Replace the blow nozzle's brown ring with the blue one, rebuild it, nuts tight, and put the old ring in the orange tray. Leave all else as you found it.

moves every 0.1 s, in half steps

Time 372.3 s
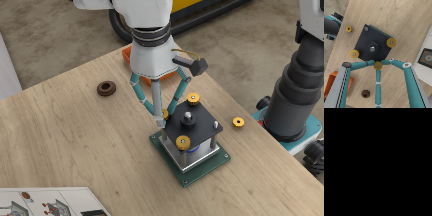C552 R495616337500600500408500460022t500483699i515508699m485510699e493559425

R502496499500646500500t500511497
R502496500500646500500
R504496501500644500500
R504496501500644500500e502488500
R504496501500644500500
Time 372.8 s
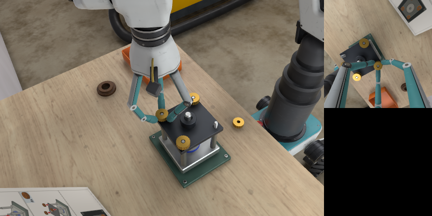C552 R495616337500600500418500557022t500483699i515508699m485509699e493557426

R504496499500646500500
R504498499500646500500t500512496i485493494m514490494
R504498501500646500500i486494495m513490495
R504496501500644500500
R504496501502644500500t500511497
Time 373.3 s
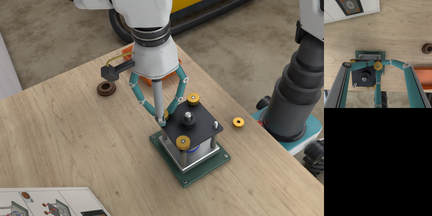C552 R495617337500600500505500600022t500483699i515509699m485509699e494555426

R504496499502644500500
R504496499500646500500t500513496i484492494m515489494
R504496499500646500500t500512496i486494495m512491494
R504496499500644500500m512490495e504486501
R504496499500644500500
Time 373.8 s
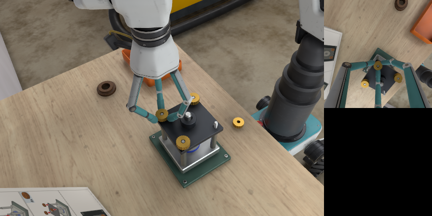C552 R495617337500600500587500548022t500483699i515509699m485509699e494553426

R504496499500644500500
R504496499500646500500
R504496499500646500500i486493494m514490494
R504496499502646500500t500514496i483491494m516489494
R504496499502644500500t500511497i487493495m513491495
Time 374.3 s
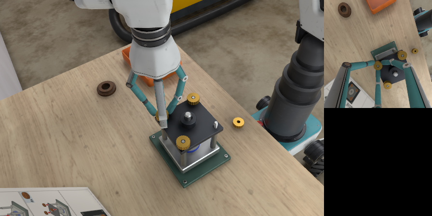C552 R495617337500600500587500451022t500483699i515509699m485509699e495550426

R502496499500644500500
R502496499500644500500
R502496500500622500500
R502496500500578500500
hold
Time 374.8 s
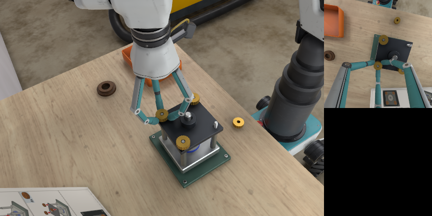C552 R495617337500600500517500401022t500482699i515508699m485509699e496548426

hold
hold
hold
R504496499500494500500t500509497i490495496m510492496
R504496499500482500500t500503499i497498499m503497499
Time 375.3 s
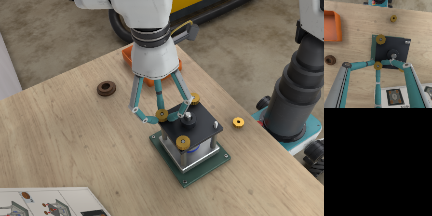C552 R495617337500600500512500401022t500483699i515508699m485509699e496548426

R504496499500444500500t500499500i501500500m499500500
R504496499500402500500t500499500i501500500m499501500
R502498500500370500500t500498500i502501500m499502500
R502500500500356500500t500498500i502501500m499502500e496516501
R502500499500352500500t500496500i504502500m497502500
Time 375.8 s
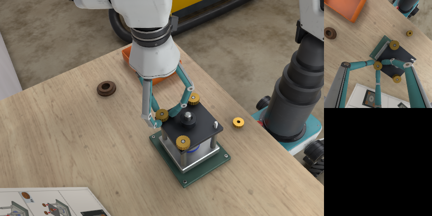C552 R495617337501600500569500428028t500480699i517510699m482511699e495550426

R502498499500350502500
R504498499500348502500
R504498501500348500500t500499500i501501500
R502498500500348500500
R502498499500348500500
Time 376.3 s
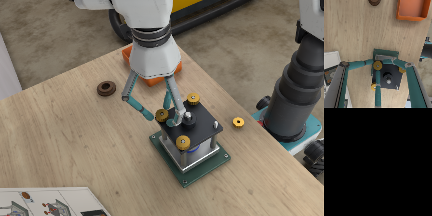C552 R495617337500600500597500525035t500476700i521512699m479512700e495553426

R502498499500348500500
R504498499500350500500
R504498499500350500500
R504498501500348500500
R502498500500348500500e499510498
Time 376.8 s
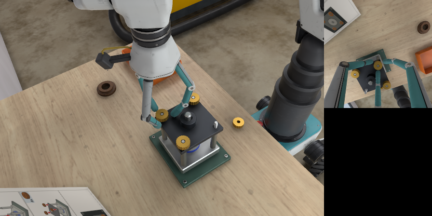C552 R495617337500600500525500597035t500476700i521512699m479512700e494555425

R502498500500348500500
R502498499498350500500
R504498499498348500500
R502498499500348500500
R502496499500348500500
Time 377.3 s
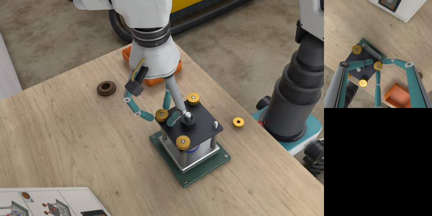C552 R495617337500600500428500569035t500476700i521512699m479512700e494557425

R504498499500350500500
R504498501500350500500
R504498501500348500500
R502498500500348500500
R502498499500348500500
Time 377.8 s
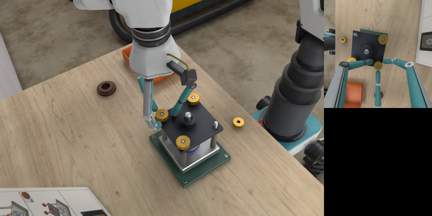C552 R495617337500600500404500471035t500476700i521512699m479512700e493559425

R502498499500356500500
R502498499500396500500
R504498499500442500500
R504498501500476500500
hold
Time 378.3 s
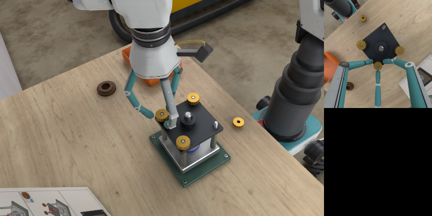C552 R495617337500600500443500418035t500476700i521512699m479512700e493560425

R502498500
hold
hold
R504498499500504500500t500505500i496498500m504497500
R504498499500510500500
R504498499500524500500t500505500m504498500e501492502
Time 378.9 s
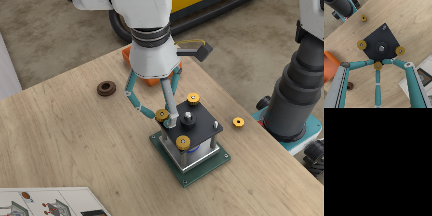C552 R495617337500600500442500418028t500480700i518511699m482510700e493560425

R502498499500540500500t500505500i497498500m505498500
R502496500500572502500i497498501m501500500
R502496499500602502500t500500499
R502498499500622500500t500506498i493497498m507494497
R502498499500632500500t500511496i487494494m514490494
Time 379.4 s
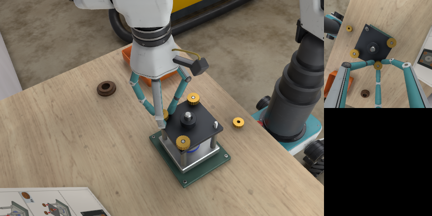C552 R495616337500600500409500458025t500481699i517508700m484510700e494558425

R502498500500636500500t500513496i485494494m516490494
R502498500500636500500
R502498500500636500500m514491495
R502498500500636500500m514490495
R502496500500638500500
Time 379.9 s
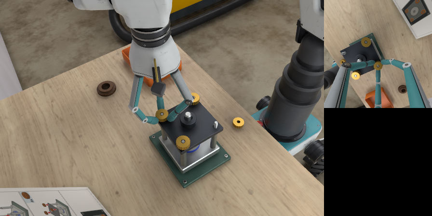C552 R495617337500600500413500549022t500483699i516508699m485509699e494557425

R504496501502638500500
R504496499502636500500
R504498499500636500500t500513496i484494494
R504496501500636502500t500514495i482493493m517489493
R504496501500632502500t500511497i485495495m514490495
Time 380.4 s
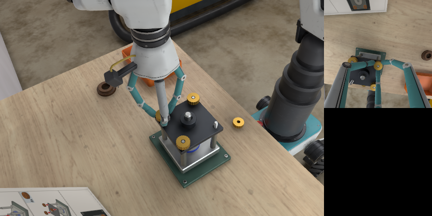C552 R495617337500600500490500600022t500483699i515508699m485509699e494556426

R504496501500610500500e502488500
R504496501500584500500t500513496i483493494m516489494
R504496501500562500500t500511497i485495495m513490495
R504496499500552500500t500512496i484494494m515490494
R504496499500550500500t500514495i482493493m517489493
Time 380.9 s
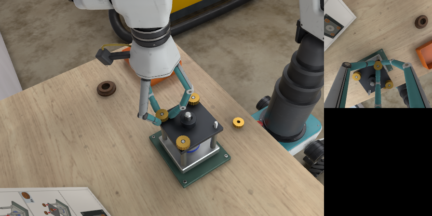C552 R495617337500600500549500587022t500483699i515508699m485509699e494554426

R504496499500548500500t500511497i485495495m514490495
R504496499500548500500
R504496501502548500500
R504496499502548500500
R504498499500548500500t500513496i483494494m516489494
